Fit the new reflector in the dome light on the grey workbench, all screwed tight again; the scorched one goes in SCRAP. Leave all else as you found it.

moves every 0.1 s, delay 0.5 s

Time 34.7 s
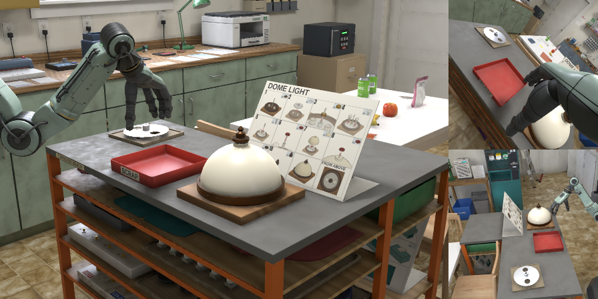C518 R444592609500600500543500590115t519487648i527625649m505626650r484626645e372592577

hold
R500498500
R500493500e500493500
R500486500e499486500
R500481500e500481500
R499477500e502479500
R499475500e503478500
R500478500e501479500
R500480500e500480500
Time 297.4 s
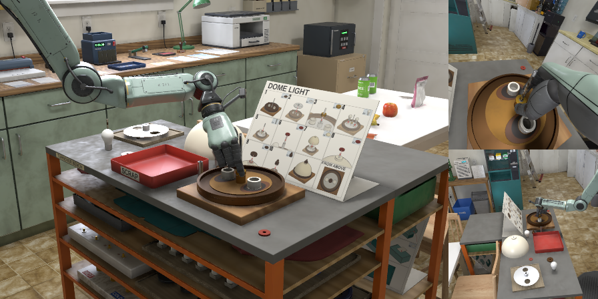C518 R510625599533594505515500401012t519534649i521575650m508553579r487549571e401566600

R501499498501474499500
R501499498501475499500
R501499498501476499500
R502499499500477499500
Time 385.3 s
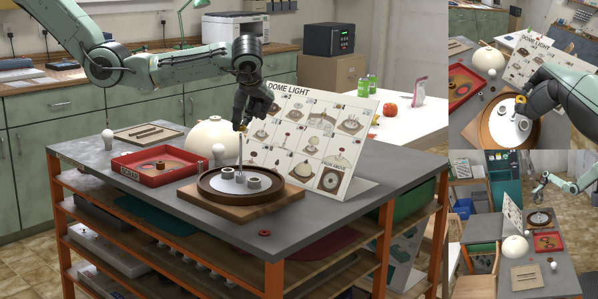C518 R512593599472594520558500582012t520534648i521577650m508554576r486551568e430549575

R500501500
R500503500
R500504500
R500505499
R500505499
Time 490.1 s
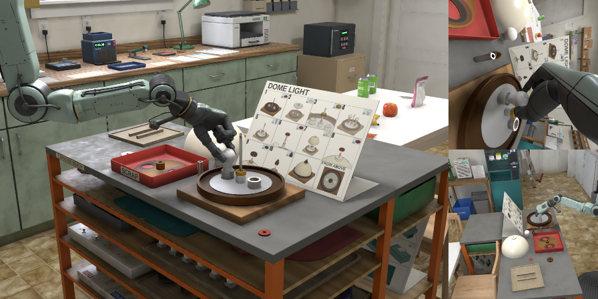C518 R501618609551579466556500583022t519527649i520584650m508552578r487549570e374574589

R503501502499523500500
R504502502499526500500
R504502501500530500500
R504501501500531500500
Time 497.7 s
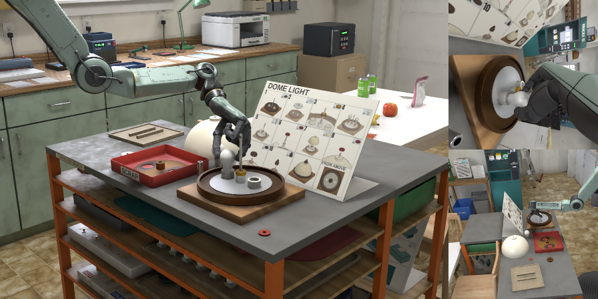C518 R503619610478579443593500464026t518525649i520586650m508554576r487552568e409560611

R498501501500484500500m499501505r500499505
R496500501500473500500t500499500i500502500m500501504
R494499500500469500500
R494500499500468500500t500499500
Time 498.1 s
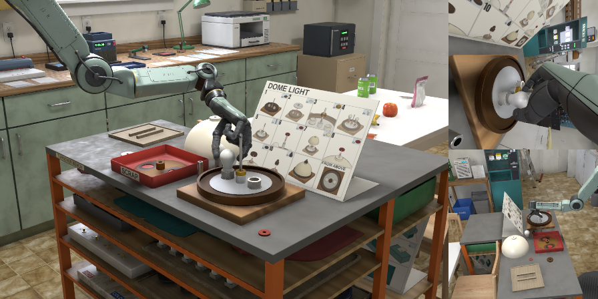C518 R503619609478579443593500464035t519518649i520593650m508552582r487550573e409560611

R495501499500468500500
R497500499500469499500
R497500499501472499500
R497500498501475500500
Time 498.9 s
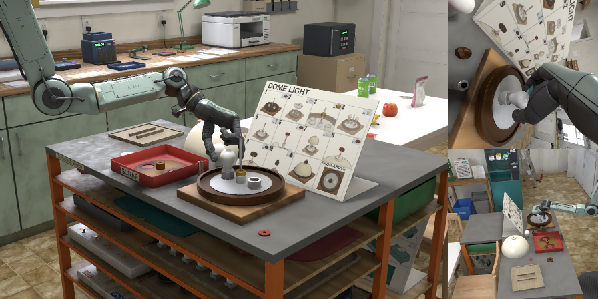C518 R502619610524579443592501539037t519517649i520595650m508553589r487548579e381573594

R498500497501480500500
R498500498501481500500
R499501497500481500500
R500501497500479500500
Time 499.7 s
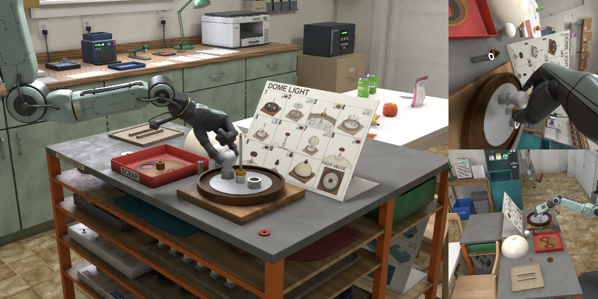C518 R501619609554579470549500587037t519517649i520595650m508553589r487548579e374574588

R500500495500469501500t500505500i500495500
R501500496500473501500t500507500i500493500m500500501r500500501
R501500498500486501500t500510500i500490500
Rt500499500i500499500
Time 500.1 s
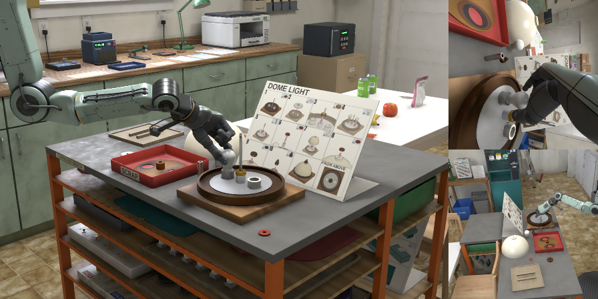C518 R501619609562579494510500600036t519519649i520594650m508553589r487548579e381573586

R499500500t500503499i500497499m500500499r500500498
R499500501500505501500t501508498i501493498m500499496r500500496
R500501503500517500500t501514498i501487498
R500501504499527500500m500500496r500500496
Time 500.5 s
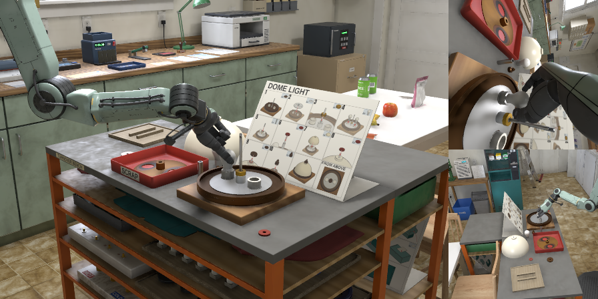C518 R501619608560578516475500597027t519525649i520589650m508553589r487548580e394570583

R499501505499531500500m500500496r500500497
R500501505500530500500m500500496r500500497
R501501504500527499500t502511498m500500496r500500497
R502501503500524499500m500500496r500501497
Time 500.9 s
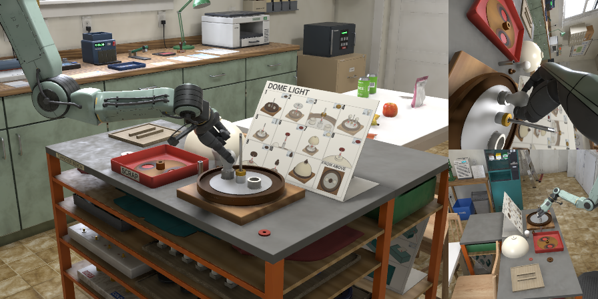C518 R501619608560579512480500598023t519527648i520585649m508552587r487548577e390571584

R501501503500522499500
R501501503500521499500m500500496r500501497
R502501502500520500500
R502501502500520500500
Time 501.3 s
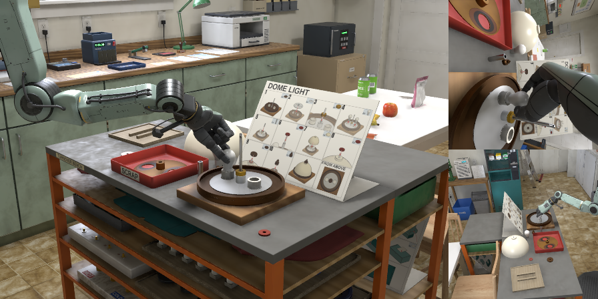C518 R501619609558579482529500596022t518527649i520584649m508552582r487548573e377573588

R502501503499520500500m500502499r500501498
R502501502499520500500
R503501502500520500500
R503501502500522500500m500500499r500502499
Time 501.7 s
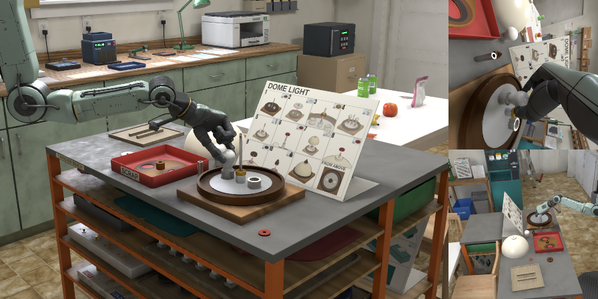C518 R501619609551579466556500583022t519527649i520584650m508552578r487549570e374574589

R503501502499523500500
R504502501499526500500
R505502501500529500500
R505501501500531500500
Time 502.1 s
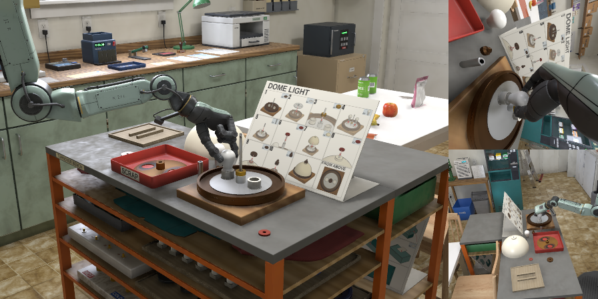C518 R501619609538579452578500562023t519527649i520584650m508554576r487550568e377573592

R505501500499532500500
R505501500499531501500
R505501499500531501500i501491498
R504501499500524500500t501506499i500496499
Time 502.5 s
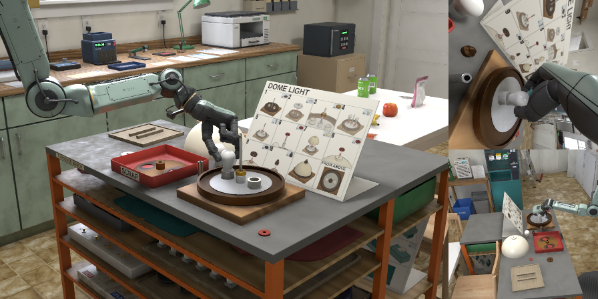C518 R502619610514579441597500523023t519527649i520584650m508554575r487552567e387571598

R502501499500511501500t501500500i500501500
R500500500500503501500t501500500
R500500500t501500500i500501500
Rt501500500i500501500
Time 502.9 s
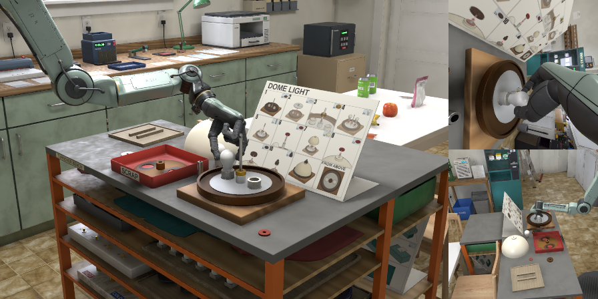C518 R503619610488579440598500481023t518527649i520584650m508554575r487552567e405563609

Rt501499500i500502500
Rt501494500i500506500m500500501r500499501
Rt501492500i500507501m500499507r500498506
Rt501494500m500500508r500496508
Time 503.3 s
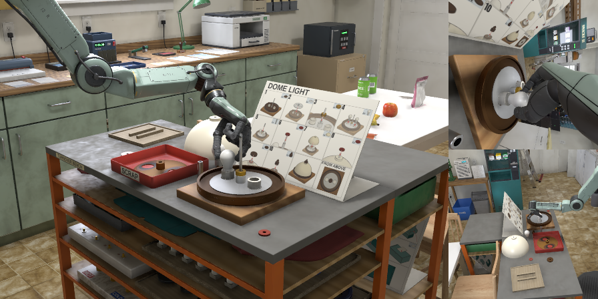C518 R503619610479579442594500465025t518525649i520585650m508554575r487552567e409560611

Rt501498500i500503500m500500507r500498509
R499500500500492500500m500500507r500499506
R497501501500479500500t500502500i500499500m500499506r500500504
R494501500500471500500t500499500i500502500r500500503
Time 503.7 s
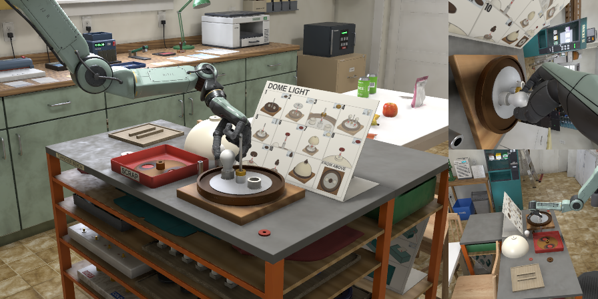C518 R503619610479579442594500465032t519521649i520590650m508553577r487551569e409560611

R494500499500469500500
R495500499501468500500m500500501r500500501
R496500499501468500500
R496500499500470499500
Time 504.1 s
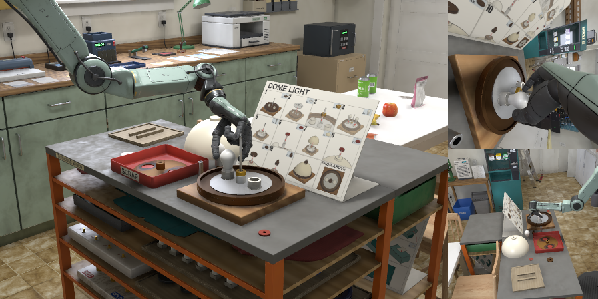C518 R503619610484579440597500474036t520518649i520593650m508553586r487549577e403564608

R497500499500473499500
R497500498501476500500
R497500497501478500500
R498500497500480499500
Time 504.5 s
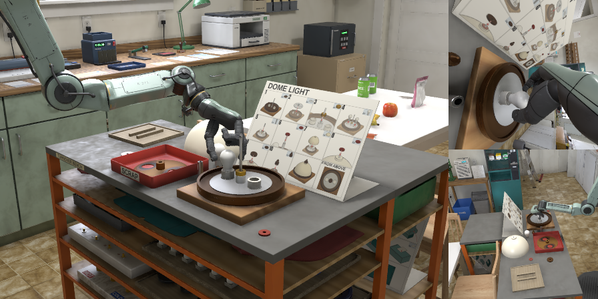C518 R502619610516579441596501528037t519518649i520595650m508552589r487549580e386571597

R499500498500481499500
R498501498501480500500
R499500498501480500500
R499500497500481500500
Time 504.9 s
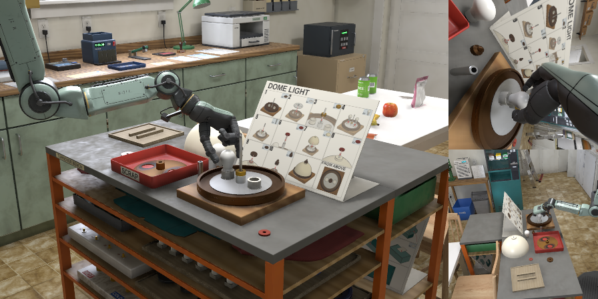C518 R501619610538579451578501562037t519517649i520595650m508552589r487549580e376574591

R499500497500480501500
R499500497500478501500
R500500497500478500500t500501500i500499500
R500501497500475500500t500503500i500497500
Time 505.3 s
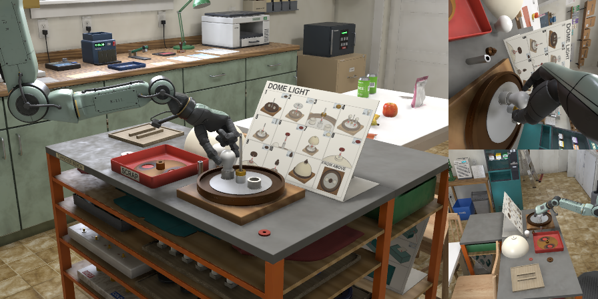C518 R501619609550579464559500581037t519517649i520595650m508552589r487549580e373574589

R500501496500472501500t500501500i500499500
R500500495500470501500t500504500i500497500
R501500495500469501500t500506500i500494500
R501500497500478501500t500510500i500491500
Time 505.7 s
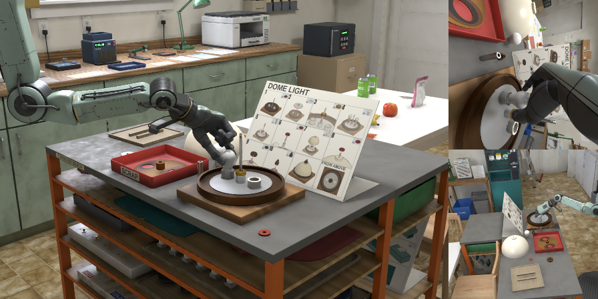C518 R501619609559579481530500595037t519517649i520595650m508552589r487549580e377573588

Rt500511500i501489500
R499500500t500502500i500497500
Rt501505499i501494499m500500497r500500498
R499501502500509501500t501510497i501490497m500499496r500500496
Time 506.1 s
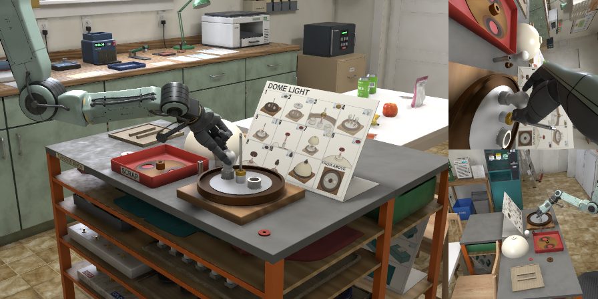C518 R501619609562578512481500598031t520521649i520591650m508552589r487549580e390571584

R500502503500523501500t501512497
R500501504500530500500t501514497i501488497m500500496r500500496
R499501505500530500500t502513498i502487498m500500496r500500497
R500501504500528500500m500500496r500500497
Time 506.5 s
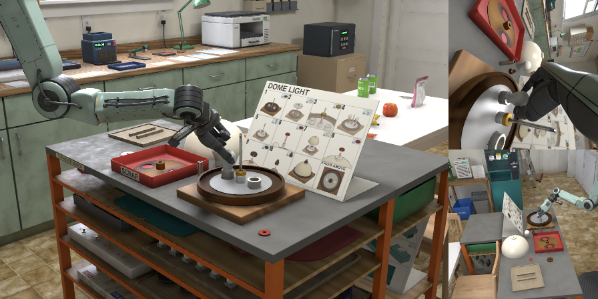C518 R501619608560578516474500597024t519526649i520586650m508552589r487549580e394570583

R501501504500525499500m500500496r500501497
R501501503499523499500
R501501503499522499500m500500496r500501497
R501501503500520499500
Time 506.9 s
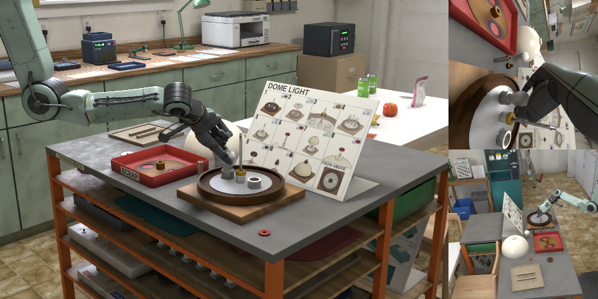C518 R501619609560579492513500599022t518527648i520584649m508552583r487549574e381573587

R501501502500519500500i501488498m500501497r500501497
R501501502500520500500
R502501502500520500500
R502501502500519500500m500501499r500501499
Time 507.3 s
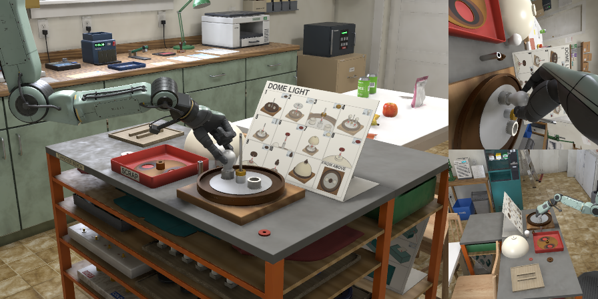C518 R501619609554579470548500588022t519527648i520584650m508552579r487550571e374574589

R502501502499520500500
R503501502499522500500
R504501502500524500500
R504501502500527500500
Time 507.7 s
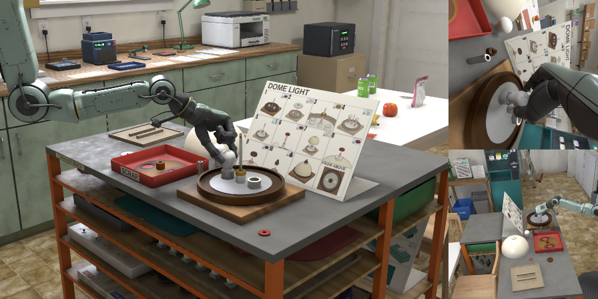C518 R501619609544579458569500572022t519527648i520585650m508553576r487551568e375574590

R504501501499530500500
R505501501499531500500
R505501500500531500500
R505501500500531501500
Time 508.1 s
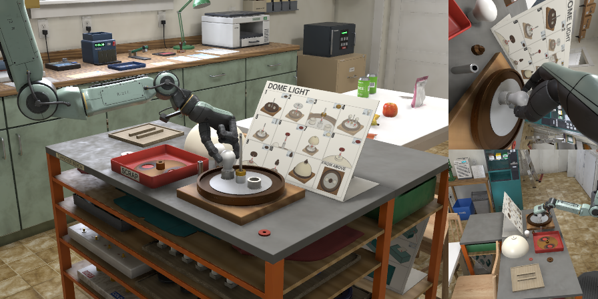C518 R502619610526579445591500542023t519527649i520584650m508554576r487552568e381573594

R505501499500531501500t502511498i501490498
R504501499500521501500t501505499i500496499
R502500500500509501500t500499500i500501500
R500500500500503500500
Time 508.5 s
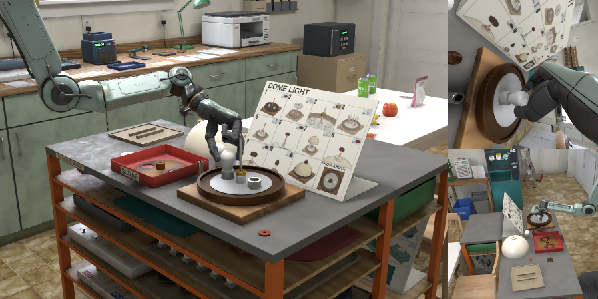C518 R502619610498579439600499496023t519527649i520584650m508554576r487552568e396568604

Ri500501500
Rt501500500i500501500
Rt501498500i500502500
Rt501494500i500507500m500499503r500499502
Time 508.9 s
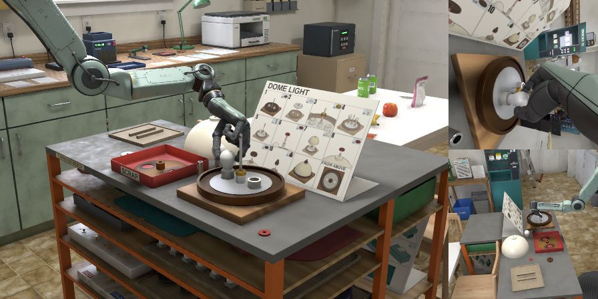C518 R503619609479579442594500465025t518525649i520584650m508554576r487552568e409560611

Rt501492500i500508500m500499507r500498506
Rt501495500i500506500r500497508
R500500500500499501500t501499500i500502500m500500507r500498508
R499500501500490501500t500501500m500500507r500499506
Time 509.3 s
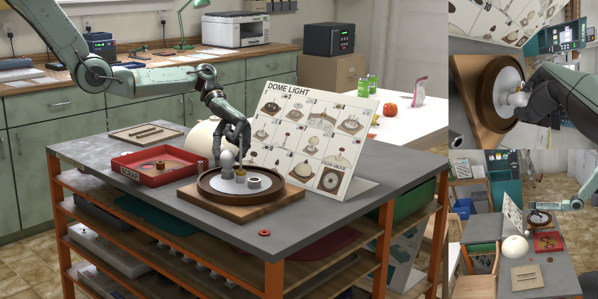C518 R503619610479579442593499464027t518524649i520586650m508554576r487552568e409560611

R497500501500477500500m500500506r500500504
R494500500500471500500t500499500i500501500
R494500499500469500500m500500502
R495500499501468500500
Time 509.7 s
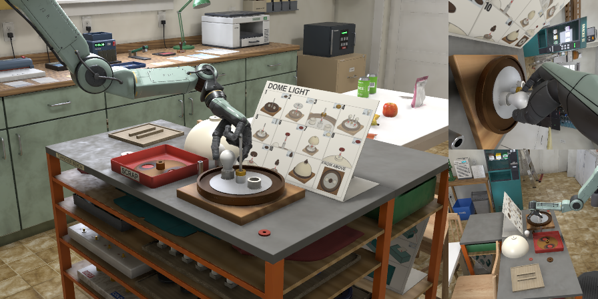C518 R503620609478579442594500465036t519518649i520594650m508553582r487549574e410560611

R496501499501468499500t500499500i500501500
R497501499500471499500
R496500498500474500500
R496499498501475500500
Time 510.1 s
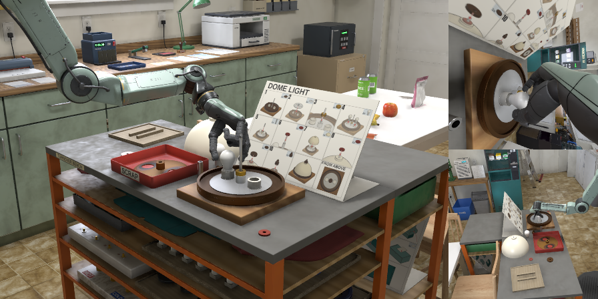C518 R502619610502579438600501505036t519518649i520594650m508552589r487548579e394569602

R497500498501478499500
R498500498501480499500
R499500498500480500500
R499501497500481500500
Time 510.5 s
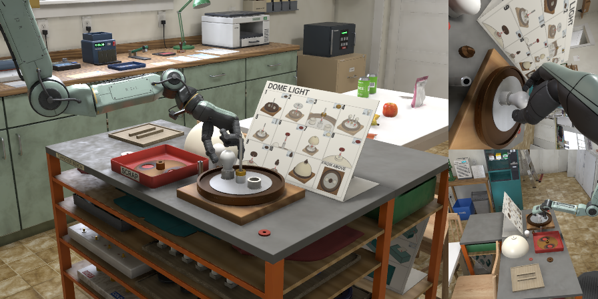C518 R502620610529579446588501548037t519517649i520595650m508552589r487548579e380573594

R499500497501481500500
R499500497500480500500
R499500497500480500500
R499500497500479501500
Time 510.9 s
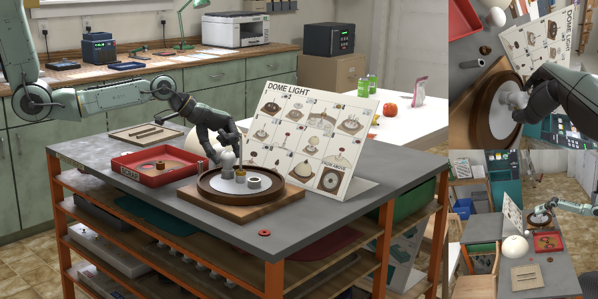C518 R501619610544579457570500571037t519517649i520595650m508552589r487548579e374574590

R499500497500477501500t500502500i500499500
R500501497500474501500t500503500i500497500
R500501496500472501500t500501500i500499500
R500500495500470501500t500504500i500496500
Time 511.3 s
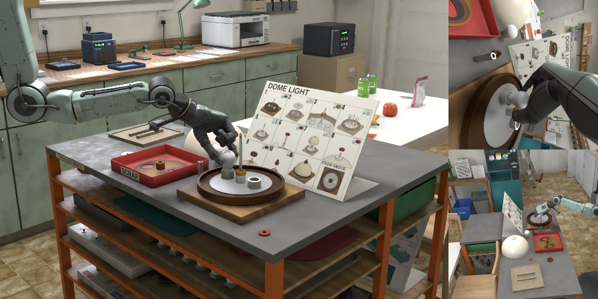C518 R501620609555579472545500589037t519517649i520595650m508552589r487548579e374574588

R501500495501470501500t500506500i500494500
R501500497501479501500t500510500i500490500
Rt500510500i501490500
Rt500503499i500496499m500500499
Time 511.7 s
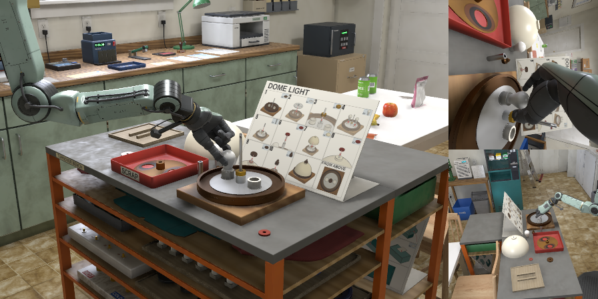C518 R501619609561579494509500600035t519519649i520593650m508552589r487548579e383572586

R499500501499501501500t501506498i501493498m500500497r500500497
R499501502499511501500t501511497i501489497m500499496r500500496
R500501503500524500500m500500496
R499501504500530500500t501512498i501489498m500500496r500500497
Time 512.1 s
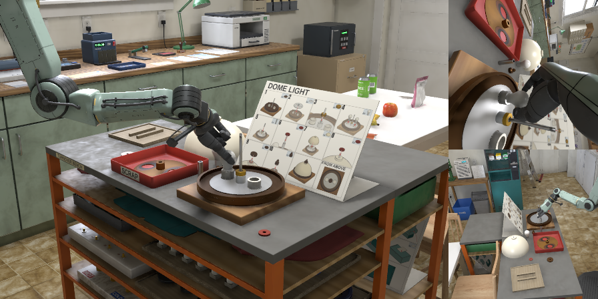C518 R501619608560578517474499596024t519526649i520586650m508552589r487548579e394570583

R499501504500530500500m500500496r500500497
R500501504500528500500t502511498m500500496r500500497
R500501504499525499500m500500496r500501497
R500501503499523499500m500500496r500501497
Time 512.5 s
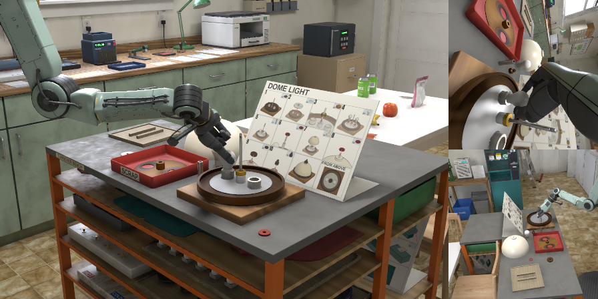C518 R501619609561579506491500600022t519527648i520584649m508552586r487548576e388571585

R500501503500521500500
R501501503500520500500m500501497r500501497
R501501503500520499500
R501501503500519499500
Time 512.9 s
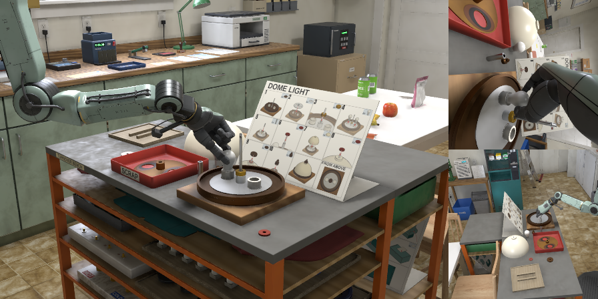C518 R501619609558580482529500596022t519527648i520584649m509552581r487549573e376574588

R501501502499519500500m500501499r500502498
R502501502499520500500
R502501503500521500500
R502501502500523500500
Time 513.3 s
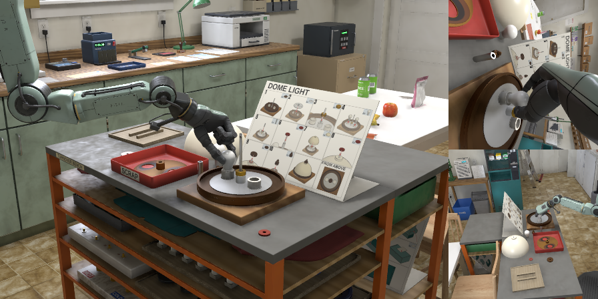C518 R501619609549579464558500581023t519527648i520584649m509553577r487550569e374574589

R503501502500524500500
R504501502499527500500
R504501502499530501500
R505501501500531501500
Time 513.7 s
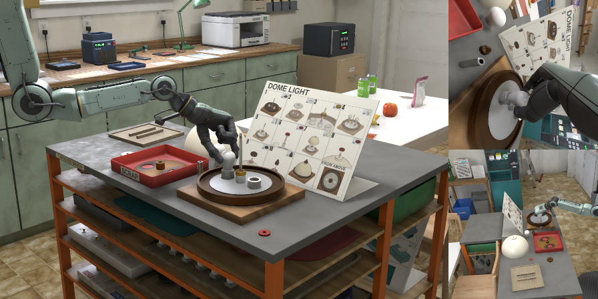C518 R502619609535579450582500557023t519527648i520584649m508554576r487552567e377573592

R505501501500532500500
R504501501499532500500
R504501500499530500500t503510499i501492499
R503500500500520501500t501504500i500497500
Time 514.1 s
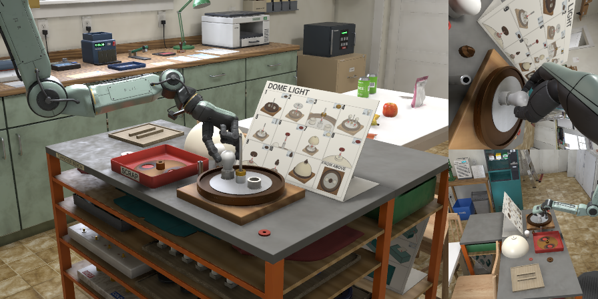C518 R502620609512579440598500519023t519527648i520584649m508554576r487552567e388571599

R502500500500509501500t500499500i500501500
R500500500500503500500
Ri500501500
Rt501499500i500501500
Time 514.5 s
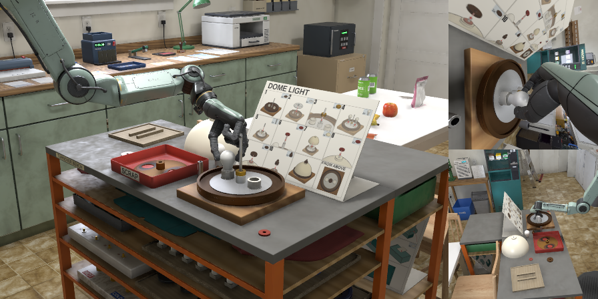C518 R503620609483579441596500472023t518526648i520584649m508554576r487552567e406562609

Rt500497500i500502500
Rt501493500i500507500m500499503r500499503
Rt501495500i500507500m500498508r500498506
R500500500m500498509
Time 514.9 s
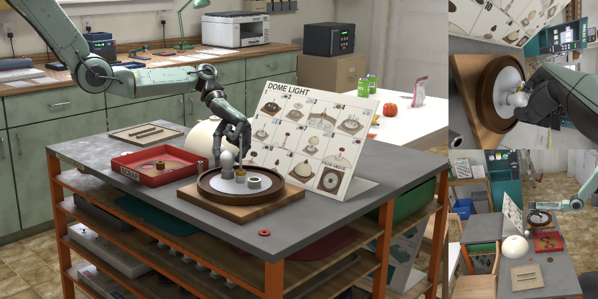C518 R503620609478579443594500465026t518525648i520586650m508554576r487552567e410560611

R500500500500499500500m499499508r500499506
R499500501500489500500m499500506r500499506
R497501501500476500500i500501500r500499506
R495500500500470500500t500498500i500502500m500501503r500499504
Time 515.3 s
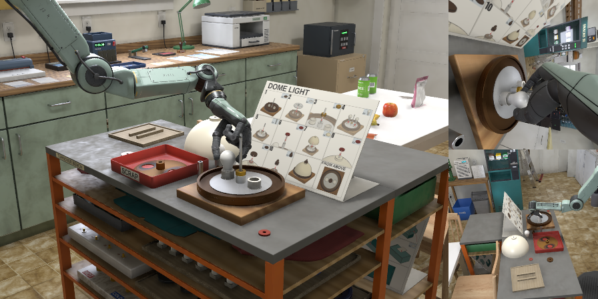C518 R503620609478579443594500465033t519520648i520591650m508553579r487551570e410560611

R494499499500469500500
R495500499500468500500
R496501499501468499500
R497501499501471499500
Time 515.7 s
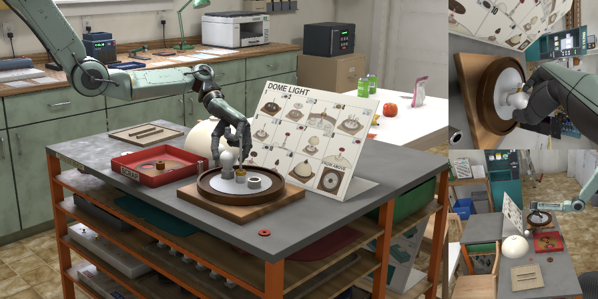C518 R503620610489579440598501482035t519519648i520593650m508552588r487549577e402564607

R497500498500474499500
R497500498500476500500
R497500497501478500500
R498500497501480500500
